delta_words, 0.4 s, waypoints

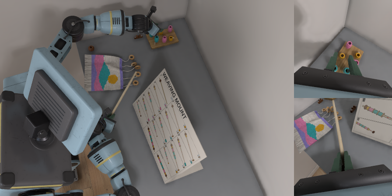R -126 1393 573, 33 70 64, 89 -1 -46, 9. L 105 1357 1071, 52 73 45, 64 2 -76, 33. Base. Camera 1440, 3 90 43, 100 -3 0

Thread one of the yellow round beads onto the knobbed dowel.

R right 0 close 9 L right 13 down 39 away 9 B500500500
